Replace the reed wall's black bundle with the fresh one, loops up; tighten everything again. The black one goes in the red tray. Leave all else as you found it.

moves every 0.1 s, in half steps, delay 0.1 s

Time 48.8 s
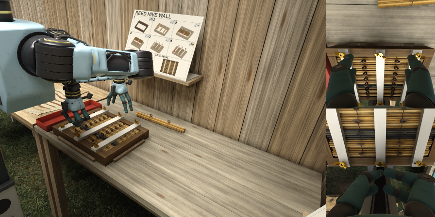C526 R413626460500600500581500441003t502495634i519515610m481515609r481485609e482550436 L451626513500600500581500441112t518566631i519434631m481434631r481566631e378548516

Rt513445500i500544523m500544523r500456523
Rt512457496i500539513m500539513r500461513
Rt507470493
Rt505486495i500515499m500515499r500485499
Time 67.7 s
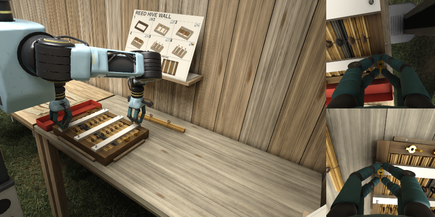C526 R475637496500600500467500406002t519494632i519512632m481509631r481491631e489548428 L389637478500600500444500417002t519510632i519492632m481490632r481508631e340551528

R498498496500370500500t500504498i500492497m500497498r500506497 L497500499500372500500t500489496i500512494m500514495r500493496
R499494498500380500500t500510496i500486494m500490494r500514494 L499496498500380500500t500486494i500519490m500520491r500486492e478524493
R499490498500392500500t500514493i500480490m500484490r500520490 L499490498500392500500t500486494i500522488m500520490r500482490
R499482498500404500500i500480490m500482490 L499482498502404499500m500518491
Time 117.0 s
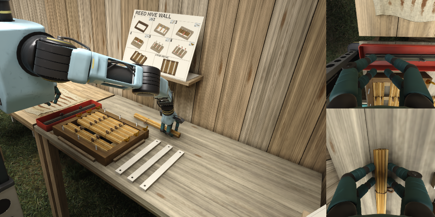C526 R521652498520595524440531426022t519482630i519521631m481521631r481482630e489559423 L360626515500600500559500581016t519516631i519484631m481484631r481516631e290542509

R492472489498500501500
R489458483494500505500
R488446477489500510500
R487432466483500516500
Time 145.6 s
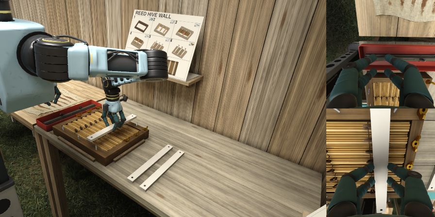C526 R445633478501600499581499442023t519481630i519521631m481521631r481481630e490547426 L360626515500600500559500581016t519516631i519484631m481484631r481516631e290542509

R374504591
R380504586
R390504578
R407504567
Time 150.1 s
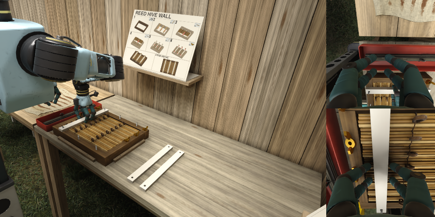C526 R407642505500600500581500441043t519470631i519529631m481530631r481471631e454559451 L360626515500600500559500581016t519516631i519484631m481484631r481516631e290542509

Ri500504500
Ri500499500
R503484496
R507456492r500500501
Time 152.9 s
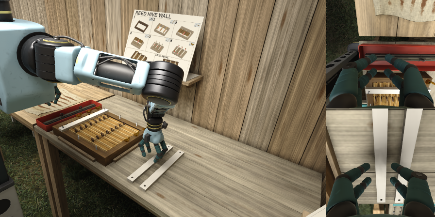C526 R497647439500600500581500441044t519470631i519530631m481530631r481470631e500545379 L360626515500600500559500581016t519516631i519484631m481484631r481516631e290542509

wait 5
R497500499
hold
hold
hold
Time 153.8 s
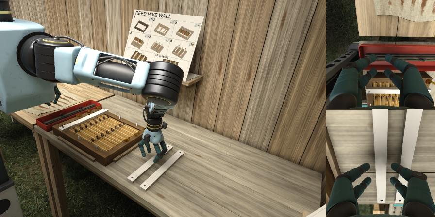C526 R497647439500600500581500441044t519470631i519530631m481530631r481470631e500545379 L360626515500600500559500581016t519516631i519484631m481484631r481516631e290542509

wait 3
R502516499
R502532499
R502540499
R502536499
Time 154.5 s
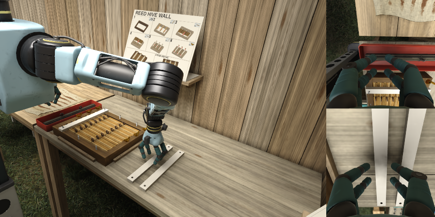C526 R498651439500600500581500441044t519470631i519530631m481530631r481470631e500547381 L360626515500600500559500581016t519516631i519484631m481484631r481516631e290542509

R499524498
hold
hold
hold
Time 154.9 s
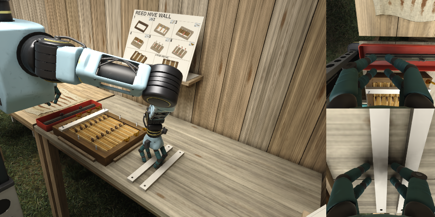C526 R498654439500600500581500441044t519470631i519530631m481530631r481471631e500548382 L360626515500600500559500581016t519516631i519484631m481484631r481516631e290542509

hold
Rt500505500i500495500m500495500r500505500
hold
hold
Rt500504500i500495500m500495500r500505500
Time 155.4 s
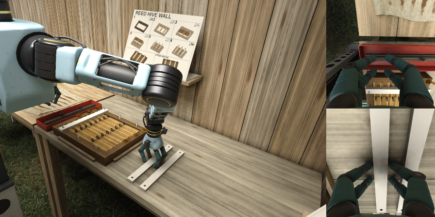C526 R498654439500600500581500441036t519474631i519527631m481526631r481474631e500548382 L360626515500600500559500581016t519516631i519484631m481484631r481516631e290542509

Rt500504500i500495500m500495500r500505500
Rt500504500i500495500m500495500
Rt500504500i500495500m500495500r500504500
Rt500504500i500495500m500495500r500504500
Rt500499500i500499500m500499500r500505500
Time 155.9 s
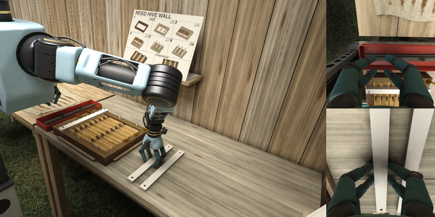C526 R498654439500600500581500441027t519479631i519522631m481522631r481478631e500548382 L360626515500600500559500581016t519516631i519484631m481484631r481516631e290542509

Rt500504499i500493498m500493498r500507498
Rt500512496i500480493m500480493r500518493
Rt500520492i500470486m500470486r500529487
Rt500521491i500469485m500468485r500530485
R499496498m500469485
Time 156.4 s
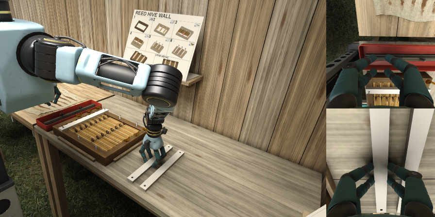C526 R498654439500600500581500441024t519480630i519520631m481521631r481480631e500548382 L360626515500600500559500581016t519516631i519484631m481484631r481516631e290542509

R499490498t500519492
R500478500
R500464500
R499440498
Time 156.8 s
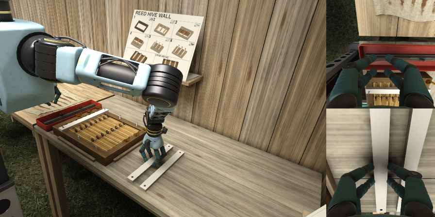C526 R498652439500600500581500441024t519481630i519520631m481520631r481481630e500547381 L360626515500600500559500581016t519516631i519484631m481484631r481516631e290542509

R496416500
R480402513
R457402529
R424432553e509480538
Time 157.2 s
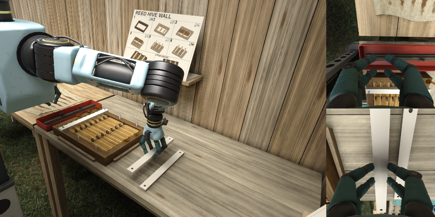C526 R496638440500600501581500441024t519481630i519520631m481520631r481481630e500542375 L360626515500600500559500581016t519516631i519484631m481484631r481516631e290542509

R399466574
R381494587
R376502590
R374504591
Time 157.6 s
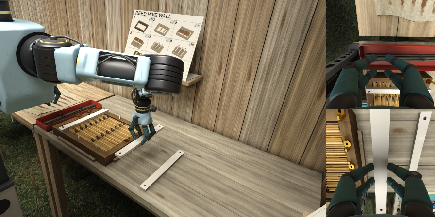C526 R480632453501600500581499441023t519481630i519520631m481520631r481481630e501542392 L360626515500600500559500581016t519516631i519484631m481484631r481516631e290542509

R372506588e477522636
R373506589e467518635
R375506588
R383506582
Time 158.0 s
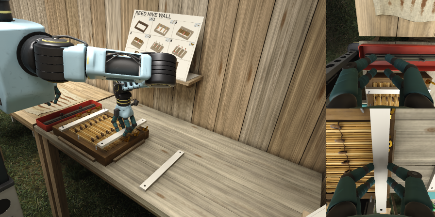C526 R458634468501600499581499441023t519481630i519520631m481520631r481481630e496546415 L360626515500600500559500581016t519516631i519484631m481484631r481516631e290542509

R396504573
R415502558
R436502545
R461500525
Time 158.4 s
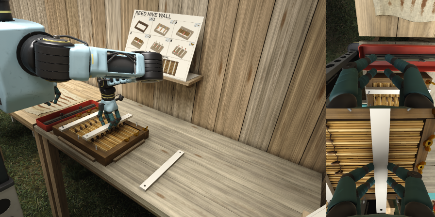C526 R441635480501600499581499441023t519481630i519520631m481520631r481481630e487549430 L360626515500600500559500581016t519516631i519484631m481484631r481516631e290542509

R481500512
hold
hold
hold
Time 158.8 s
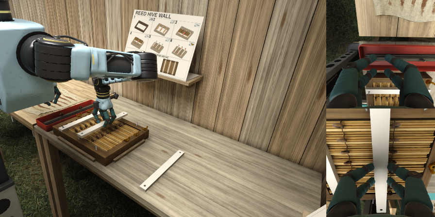C526 R438635483500600500581500441023t519481630i519520631m481520631r481481630e486550431 L360626515500600500559500581016t519516631i519484631m481484631r481516631e290542509

hold
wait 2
R502500495
hold
hold
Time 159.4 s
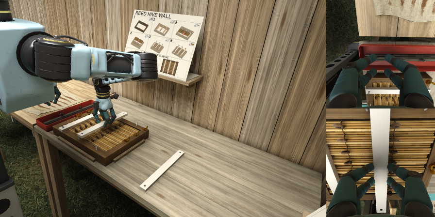C526 R438635483500600500581500441023t519481630i519520631m481520631r481481630e486550431 L360626515500600500559500581016t519516631i519484631m481484631r481516631e290542509

hold
R501498497
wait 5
R487500505
R473502512
R466504518
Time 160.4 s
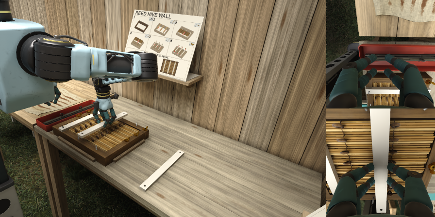C526 R437635483500600500581500441023t519481630i519520631m481520631r481481630e485551433 L360626515500600500559500581016t519516631i519484631m481484631r481516631e290542509

R469504519
R480504513
R488504504
R497508499
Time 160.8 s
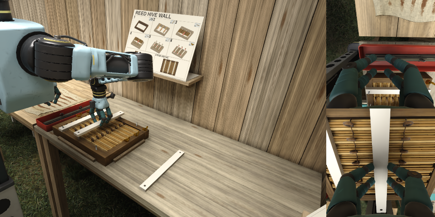C526 R432636487500600500581499441023t519481630i519520631m481520631r481481630e481552436 L360626515500600500559500581016t519516631i519484631m481484631r481516631e290542509

R499510498
R501512497
R499512498
R501508497
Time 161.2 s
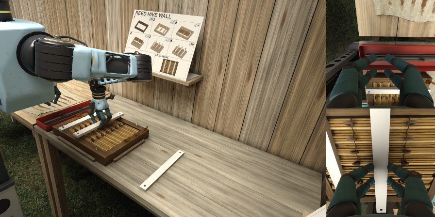C526 R432638487500600500581500441023t519481630i519520631m481520631r481481630e481553436 L360626515500600500559500581016t519516631i519484631m481484631r481516631e290542509

hold
R501500497
hold
hold
R501506497
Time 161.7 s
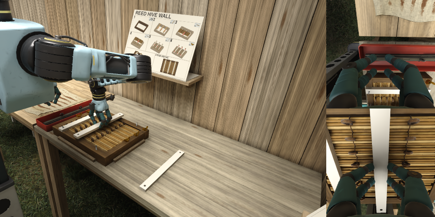C526 R432639487500600500581500441023t519481630i519520631m481520631r481481630e481553436 L360626515500600500559500581016t519516631i519484631m481484631r481516631e290542509

R501512497
R501518497
R500518496
R500514496
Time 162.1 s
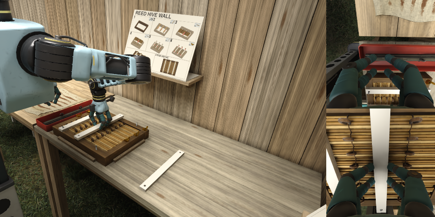C526 R432641487500600500581500441023t519481630i519520631m481520631r481481630e480555436 L360626515500600500559500581016t519516631i519484631m481484631r481516631e290542509

R501508497
hold
hold
hold
Rt500509497i500483494m500483494r500516494
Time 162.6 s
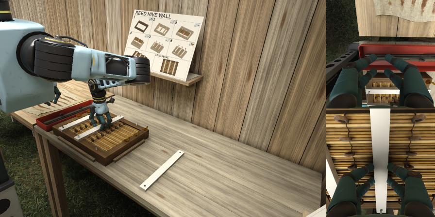C526 R432642487500600500581500441024t519481630i519520631m481520631r481481630e480555436 L360626515500600500559500581016t519516631i519484631m481484631r481516631e290542509

Rt500501500i500500499m500499500r500499500
Rt500498500i500502500m500502500r500498500
Rt500496500i500504500m500504500r500496500
Rt500492500i500507500m500507500r500492500
Rt500492500i500508500m500508500r500492500
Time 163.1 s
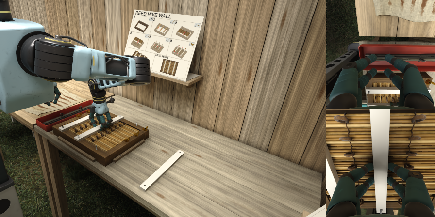C526 R432642487500600500581500441030t519477630i519524631m481524631r481477631e480555436 L360626515500600500559500581016t519516631i519484631m481484631r481516631e290542509

Ri500505500m500505500r500494500
Rt500498500
hold
hold
R502484495
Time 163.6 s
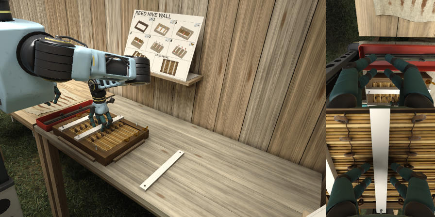C526 R432642487500600500581500441043t519470630i519529631m481529631r481470631e480555436 L360626515500600500559500581016t519516631i519484631m481484631r481516631e290542509

R505458493
R526444477
R561450452
R595468427
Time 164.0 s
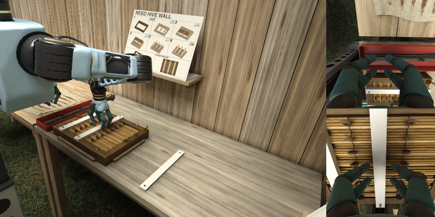C526 R434636485500600500581500441043t519470630i519529631m481529631r481470631e485551432 L360626515500600500559500581016t519516631i519484631m481484631r481516631e290542509

R616484412e573466394
R624494405e566468381
R626498404e555472376
R626500404e543476371
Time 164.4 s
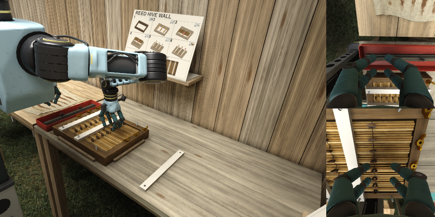C526 R453633471500600501581501441043t519471630i519529631m481529631r481470631e497545413 L360626515500600500559500581016t519516631i519484631m481484631r481516631e290542509

R626500404e531476371
R626502404
R626502404
R626500404
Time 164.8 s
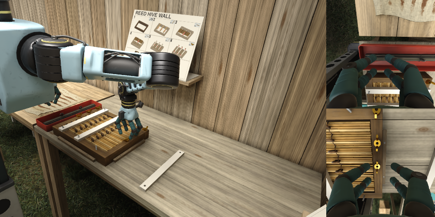C526 R475633456500600501581501441043t519471630i519529631m481529631r481470631e501542390 L360626515500600500559500581016t519516631i519484631m481484631r481516631e289542509

R625500403
R624500405
R624502405
R607518416
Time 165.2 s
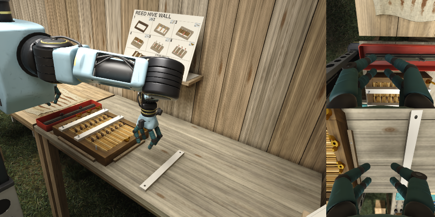C526 R496633440499600501581501441043t519471630i519529631m481529631r481470631e499541371 L360626515500600500559500581016t519516631i519484631m481484631r481516631e290542509

R584546436
R553566459e503508510
R526572480
R508556494
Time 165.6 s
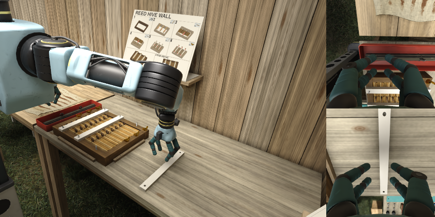C526 R510641430499600500581501441043t519471630i519529631m481529631r481470631e498542369 L360626515500600500559500581016t519516631i519484631m481484631r481516631e290542509

R499532498
hold
hold
hold
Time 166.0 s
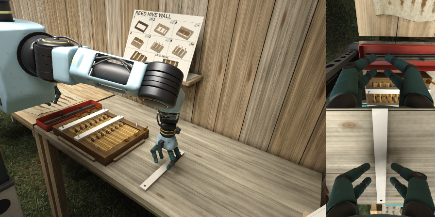C526 R511647430500600500581500441043t519471630i519529631m481529631r481470631e499543371 L360626515500600500559500581016t519516631i519484631m481484631r481516631e290542509

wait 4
R497498499
hold
hold
hold
